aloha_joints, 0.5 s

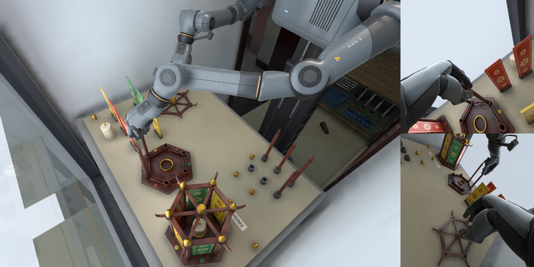R joints -20 35 -4 132 40 -67 -10, 421 -270 166, -1 1 -100, 87 50 0, 30, tips 17 24 124, 26 70 124, 6 69 124, -13 40 67. L joints 58 2 -55 51 16 -60 60, 708 -87 193, 5 -3 -100, -100 6 -5, 1, tips 17 -39 123, 25 -58 124, 6 -54 124, -14 -43 57. Torso joints 800. Base. Camera 827 353 748, -39 -47 -79, -80 60 4
[1.011, 0.038, -0.961, 0.894, 0.276, -1.039, 1.044, 0.01, 0.017, -0.039, 0.123, 0.025, -0.058, 0.124, 0.006, -0.054, 0.124, -0.014, -0.043, 0.057, -0.351, 0.607, -0.072, 2.300, 0.696, -1.176, -0.172, 0.31, 0.017, 0.024, 0.124, 0.026, 0.070, 0.124, 0.006, 0.069, 0.124, -0.013, 0.040, 0.067, 0.800, 0.000, 0.000, 0.000]

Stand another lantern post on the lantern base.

[1.011, 0.035, -0.962, 0.887, 0.274, -1.033, 1.046, 0.04, 0.017, -0.037, 0.123, 0.025, -0.060, 0.124, 0.006, -0.056, 0.124, -0.013, -0.043, 0.057, -0.351, 0.607, -0.072, 2.300, 0.697, -1.176, -0.172, 0.31, 0.017, 0.024, 0.124, 0.025, 0.070, 0.124, 0.006, 0.070, 0.124, -0.013, 0.040, 0.067, 0.800, 0.000, 0.000, 0.000]
